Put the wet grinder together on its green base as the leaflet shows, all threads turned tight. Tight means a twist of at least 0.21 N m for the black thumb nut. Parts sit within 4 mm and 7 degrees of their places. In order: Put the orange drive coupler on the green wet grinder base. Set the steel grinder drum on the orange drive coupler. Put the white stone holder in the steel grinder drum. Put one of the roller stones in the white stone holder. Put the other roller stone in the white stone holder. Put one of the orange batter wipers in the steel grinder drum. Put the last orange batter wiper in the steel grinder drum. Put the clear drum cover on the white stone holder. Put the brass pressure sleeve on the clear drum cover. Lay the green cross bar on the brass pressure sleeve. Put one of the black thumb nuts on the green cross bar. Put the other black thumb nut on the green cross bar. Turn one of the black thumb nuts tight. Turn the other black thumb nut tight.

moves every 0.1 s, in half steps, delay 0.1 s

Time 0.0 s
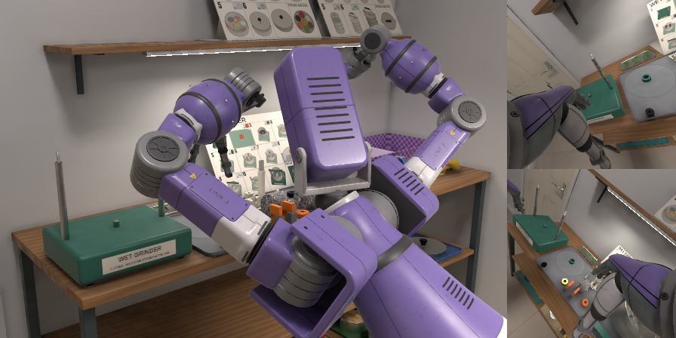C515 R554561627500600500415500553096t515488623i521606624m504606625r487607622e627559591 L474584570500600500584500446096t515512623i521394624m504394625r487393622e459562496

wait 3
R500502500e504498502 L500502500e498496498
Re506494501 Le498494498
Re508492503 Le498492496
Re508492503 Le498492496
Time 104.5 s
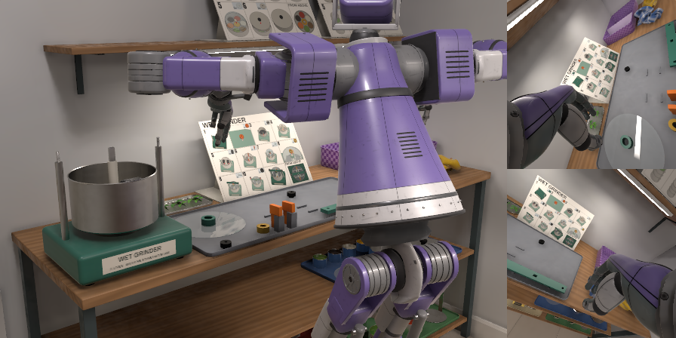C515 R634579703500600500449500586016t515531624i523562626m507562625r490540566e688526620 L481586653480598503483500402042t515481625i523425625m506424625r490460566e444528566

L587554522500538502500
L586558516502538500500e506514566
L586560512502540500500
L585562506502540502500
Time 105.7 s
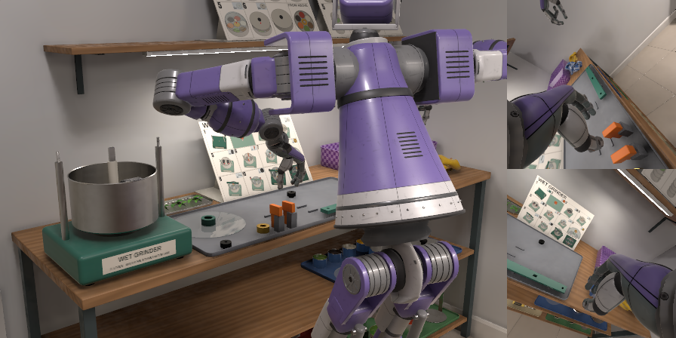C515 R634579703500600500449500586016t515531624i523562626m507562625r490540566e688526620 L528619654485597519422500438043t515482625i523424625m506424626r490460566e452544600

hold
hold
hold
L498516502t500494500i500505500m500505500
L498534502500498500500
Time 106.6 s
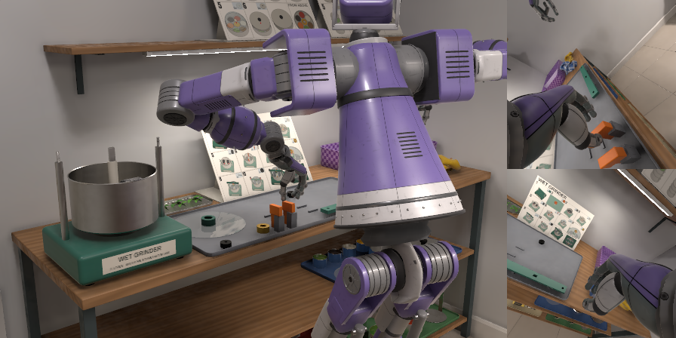C515 R634579703500600500449500586016t515531624i523562626m507562625r490540566e688526620 L528631654485597518422500437027t515475625i523432625m506433626r490460566e454553600

L500518500t500495500i500505500m500506500
Lt500495500i500505500m500506500
L500502500500498500500t500495500i500505500m500506500
Lt500495500i500505500m500506500
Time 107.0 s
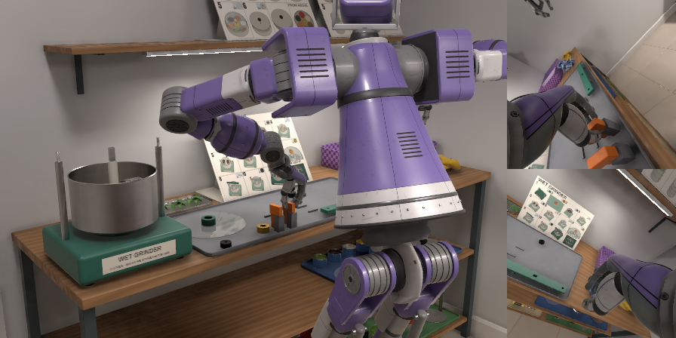C515 R634579703500600500449500586016t515531624i523562626m507562625r490540566e688526620 L528633654485597518422500437016t515470625i523437625m506439626r490460566e455554600

Lt499495500i500505500m500506500
Lt499500500i500505500m500501500
Lt500497499i500501500m500503499
Lt501488496i499504498m499506496r500500499
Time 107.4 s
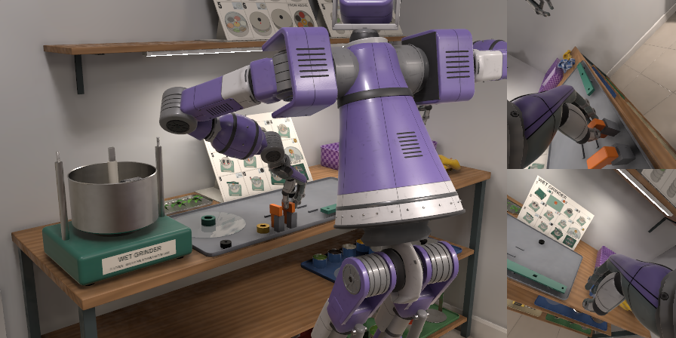C515 R634579703500600500449500586016t515531624i523562626m507562625r490540566e688526620 L528633654485597518422500437011t515468625i524441626m507442627r490460566e455555600

Lt502479493i498507497m499510495r500500497
Lt502475491i498511496m499513494
L500496500t502477491r500500497
L500484500r500500497e496484504
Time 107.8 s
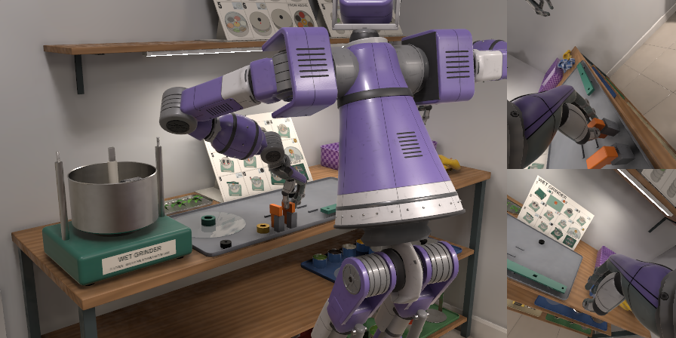C515 R634579703500600500449500586016t515531624i523562626m507562625r490540566e688526620 L528633653485597518423500437008t516465624i523441625m506442626r490460563e455555600

L500470500i498511496
L500460500500496500500r500500497
L498458502500490500500
L495456507500474500500r500499497
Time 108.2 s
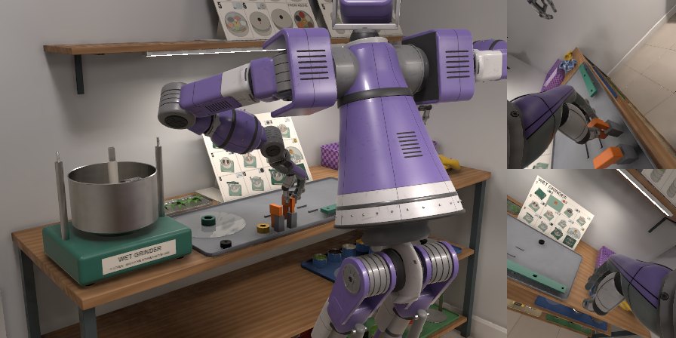C515 R634579703500600500449500586016t515531624i523562626m507562625r490540566e688526620 L528627654484597518424500435008t516465624i523441626m506442626r490460560e454550600

L491456513500458500500
L486452520500448500500
L481444526500442500500r500499498e509498523
L473440527500442502500e511488529
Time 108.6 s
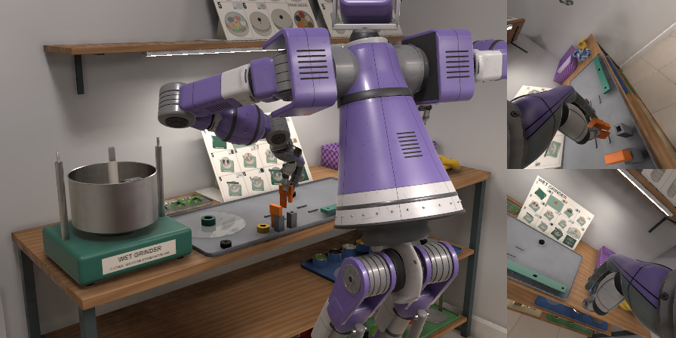C515 R634579703500600500449500586016t515531624i523562626m507562625r490540566e688526620 L525618656480597513446500416008t516465624i523441626m506442626r490459557e454551601

L469438530500442502500e512484531
L465434528500446502500e509478527
L459430527500448502500e505472524
L446420524500452502500e497462512
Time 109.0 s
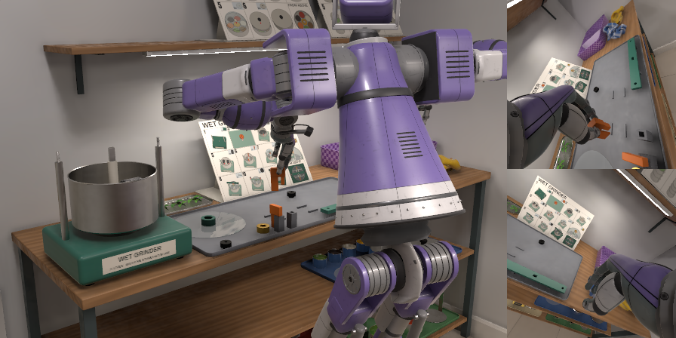C515 R634579703500600500449500586016t515531624i523562626m507562625r490540566e688526620 L518605662476597504483500401008t516465624i523441626m506442626r490458556e456547606

L436410521500454502500e490452501
L429408514500460502500e484448488
L424406507500464502500e481446478
L423410497498470500500
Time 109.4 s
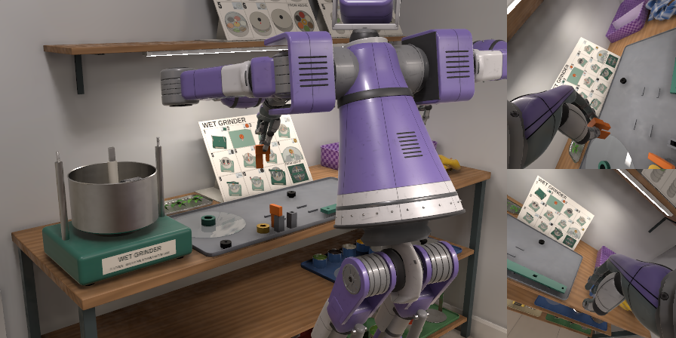C515 R634579703500600500449500586016t515531624i523562626m507562625r490540566e688526620 L505587665476597497513500401008t516465624i523441626m506442626r490458556e453537604

L420412487498474500500
L419418477498480502500
L414420468500480502500
L415428459500482502500
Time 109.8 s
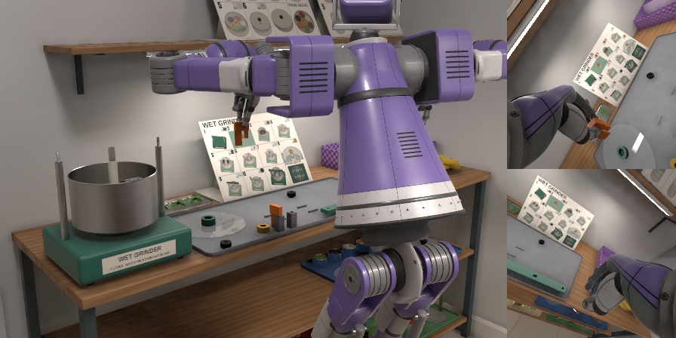C515 R634579703500600500449500586016t515531624i523562626m507562625r490540566e688526620 L489569661476597492531499405008t516465624i523441626m506442626r490458556e448529593

L414432452498482502500
L417440443498482502500t501479492r500499500e484476415
L416446437498480500500
L417452429500480500500
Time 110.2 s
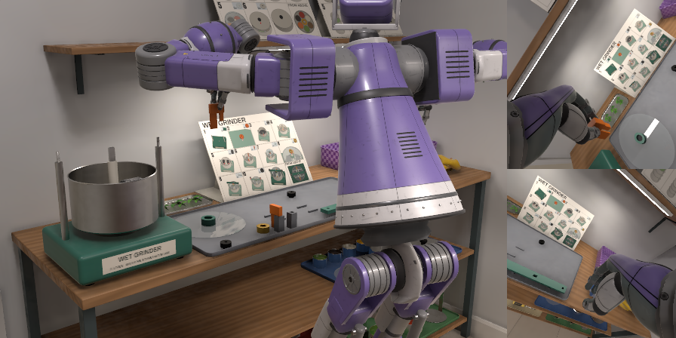C515 R634579703500600500449500586016t515531624i523562626m507562625r490540566e688526620 L469555649477597488544500410008t516465624i523441626m506442626r490457556e444524575

L417458423498478500500
L420468419498476502500
L420474417498472502500
L421484412498468500500
